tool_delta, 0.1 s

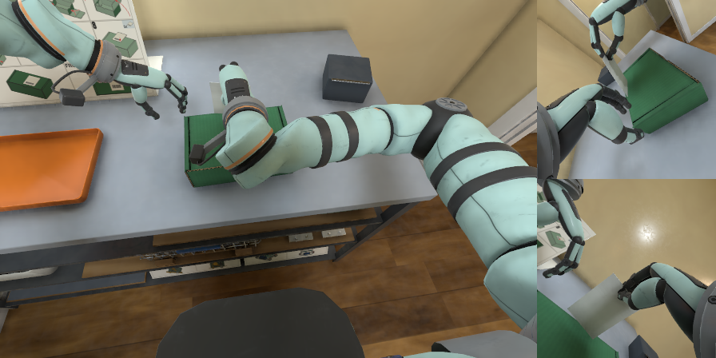R -61 302 367, -12 71 70, -13 -71 70, 0, tips 15 41 102, 18 48 105, 7 46 104. L -197 357 366, 8 100 3, -93 8 -35, 40, tips 13 -13 104, 18 -66 106, 3 -65 105. Base. Head -8 50. Camera 1303, 2 86 50, 100 -3 0

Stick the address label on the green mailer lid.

R501486507t501526483i498474484m497487492 L500500500500500500483t501483497i499511498m500506498
